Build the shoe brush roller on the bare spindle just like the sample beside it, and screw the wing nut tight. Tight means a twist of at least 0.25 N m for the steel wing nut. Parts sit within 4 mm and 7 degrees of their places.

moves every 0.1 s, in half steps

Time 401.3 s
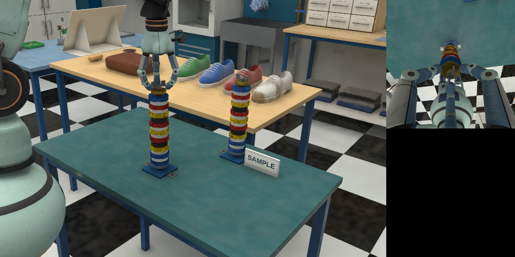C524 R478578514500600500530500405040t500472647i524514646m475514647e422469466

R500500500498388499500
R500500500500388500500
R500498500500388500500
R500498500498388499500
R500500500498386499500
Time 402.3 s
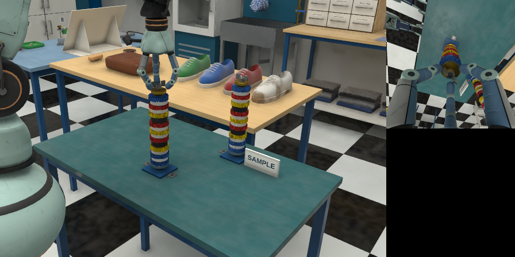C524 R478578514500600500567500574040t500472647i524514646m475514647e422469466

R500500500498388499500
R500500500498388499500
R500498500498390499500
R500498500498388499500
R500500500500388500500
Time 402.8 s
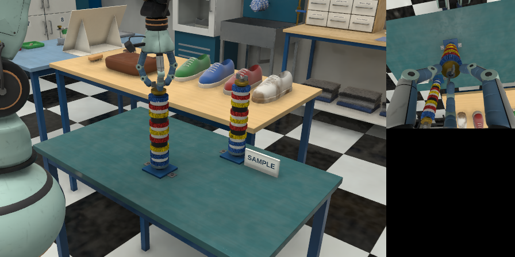C524 R478578514500600500469500595040t500472647i524514646m475514647e422469466

R500500500500390500500
R500500500498390499500
R500500500498388499500
R500500500498388499500
R500500500498388499500
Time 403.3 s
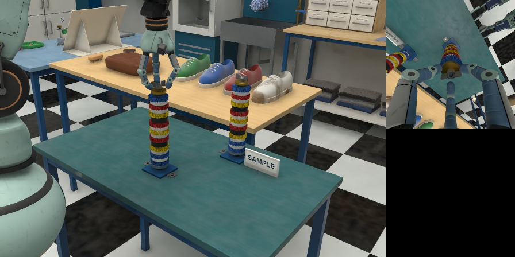C524 R478578514500600500405500531041t500472647i525515647m475514647e422469466

R500500500498388499500
R500500500500396500500
R500500500500436500500
R500500500500476500500
hold
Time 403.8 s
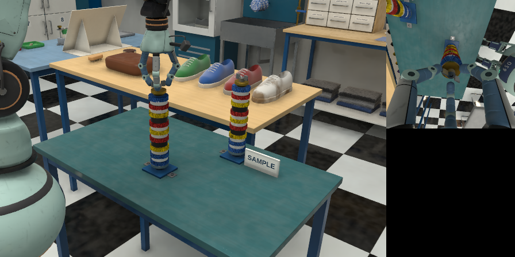C524 R478578514500600500412500453041t500472647i524514647m475514647e422469466

hold
R500500500500502500500t500506500i495497500m505497500
Rt500512500i490494500m510494500
R500500500500502500500t500502500i490494500m510494500
R499500497500510500500t500504497i498499498m502499498
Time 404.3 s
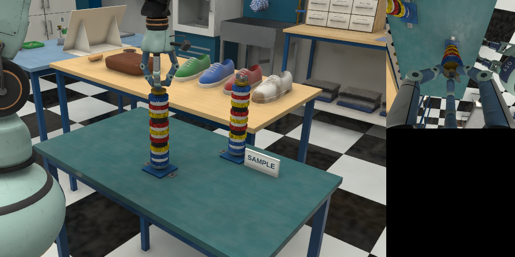C524 R479578514500600500412500453026t500476648i517510647m483510647e422469466

R497500497500548500500t500509495i494497495m506497495
R498500499500586500500t500521492i484490490m517491490
R498500499500604500500t500522492i483490491m518490491
R496500498502612501500m513492493
R494502498502614501500
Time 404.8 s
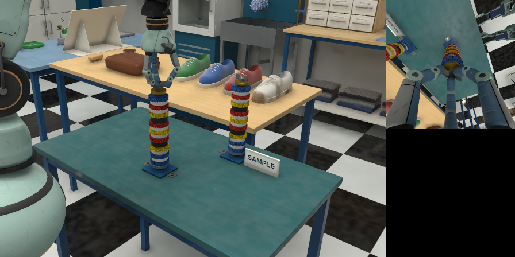C524 R479577514501600500403501525018t500477647i514508644m489507643e422468465

R496502500501614503500i484491491
R495502502501612503500t500521490
R497502503502612501500
R497502503500614500500
R496502505500614500500
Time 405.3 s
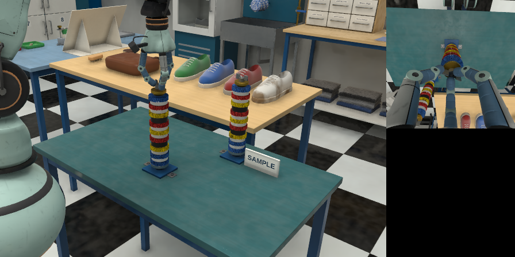C524 R479577513500600500463500593017t500477648i513507644m490506642e422468465

R498504506502614501500i486492492m510494495
R500504506502614501500
R500504506502614501500
R501506507502612501500
R502506505502614501500
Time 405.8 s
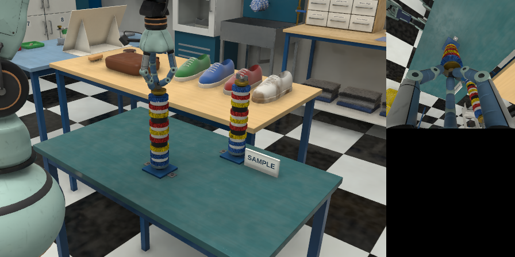C524 R478577513500600500570500571017t500477648i512506643m489506643e421468465

R504506506500612500500t500522490i488492494
R504506506500614500500
R505506504502614501500
R506506502502614501500
R506506502502614501500
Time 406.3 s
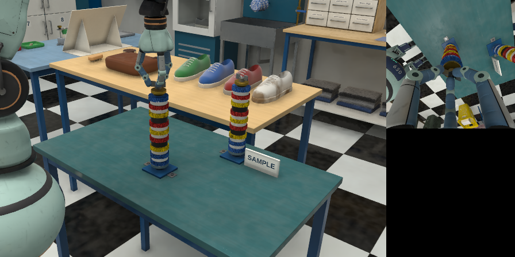C524 R477577514500600500597500475016t500477648i512506644m489506643e421468465

R506506500502614501500
R506506500502614501500
R504506500500614500500t500522489m510493494
R505506498500612500500
R503506497502612501500
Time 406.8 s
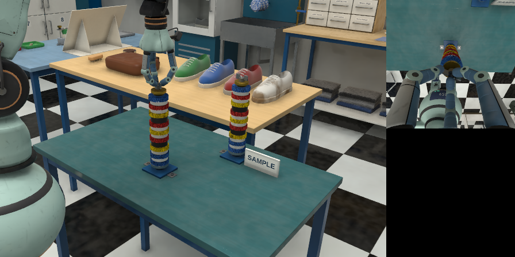C524 R478577514500600500526499404016t500477648i511506644m489505643e422469466

R503506497502614501500
R502506496502614501500
R502506496502606501500i489491493
R500506496500566500500
R500506496500524500500
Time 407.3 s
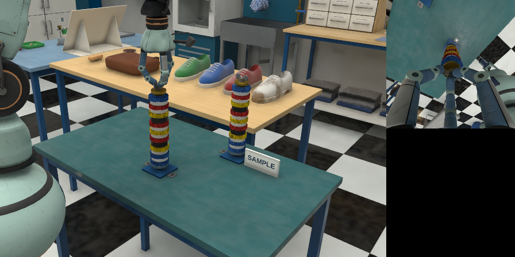C524 R478577514500600500442500418016t500477648i511506644m489506643e422469466

Rt500523489i490491494m509492495
hold
R500500500
hold
hold
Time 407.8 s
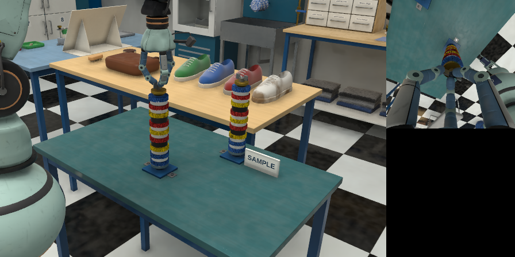C524 R479577514500600500439500421016t500478647i512506644m489506644e422469466

R499502497
R500500500
hold
hold
Ri489489492m509490493
R500500500
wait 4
R497504497t500512495i494494497m505494497
R496508494t500501500i499499500m501499500
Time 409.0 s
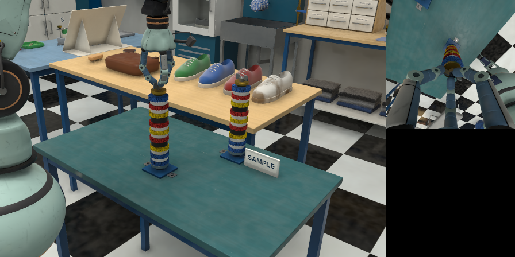C524 R479577515500600500439500421016t500479647i512507644m489507644e422469466

R496508494500498500500t500498500i502501500m498501500
R498508495500490500500t500497499i504503500m496503500
R499508497500454500500t500494499i510507502m490507502
R499506497500414500500t500495499i512508503m487509503
R500502500498394499500t500497499
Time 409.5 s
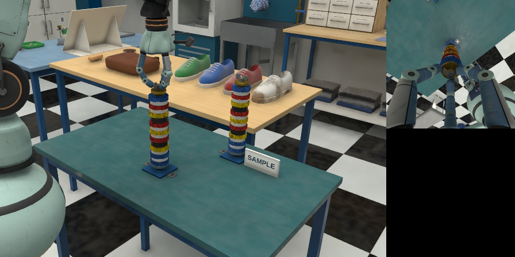C524 R478578514500600500468500405034t500471647i520511645m481511645e422469466

R500498500498390499500t500501499i504503501m495503501
R500498500498388499500t500502500i501501500
R500500500500388500500m500500501
R500500500499388502500
R500500500497390501500
